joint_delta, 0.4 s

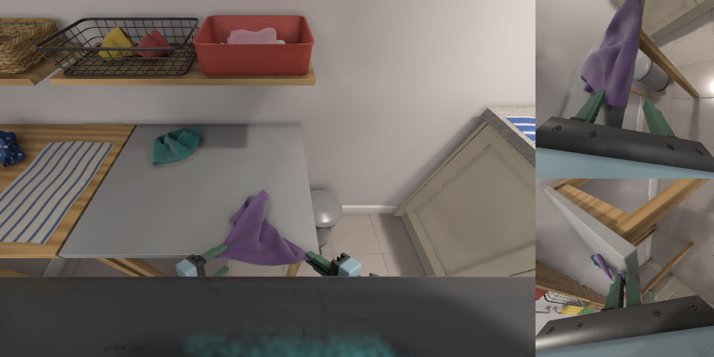R joints -18 21 -15 129 -139 32 75, 302 -115 17, 67 61 -43, -54 0 -84, 6. L joints -13 31 -22 122 -139 20 82, 309 125 -17, 66 -62 -42, -54 -1 -84, 67. Torso joints 485. Base. Head 0 52. Camera 131 0 580, 62 0 -79, 0 -100 0

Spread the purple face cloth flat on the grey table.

R500500500500500501500501 L504503501497505502501499 B500500500 E500500
